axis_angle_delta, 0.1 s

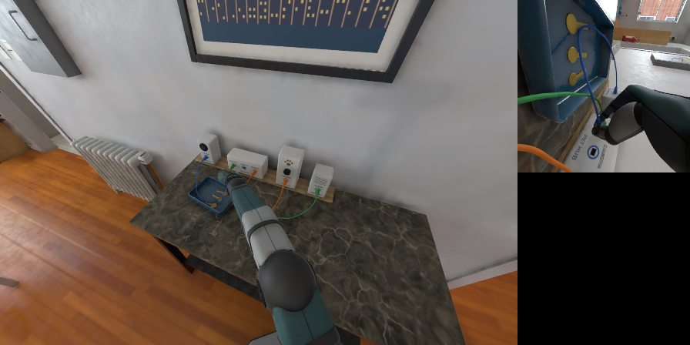R -6 841 66, 48 65 -59, -80 61 1, 2, tips 16 34 124, 16 57 125, 7 45 63. Base. Head 75 45. Camera -39 252 669, 18 68 -71, 97 -26 0

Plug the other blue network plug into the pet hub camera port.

position: 0.3 0.3 -0.1; rotation: -0.08 0.30 -0.95 0.3; gripper: 0.0; thumb: 0.3 2.8 -1.2; index: 0.5 -2.8 -1.4; middle: 0.0 0.0 0.0
base: 0.0 0.0 0.0
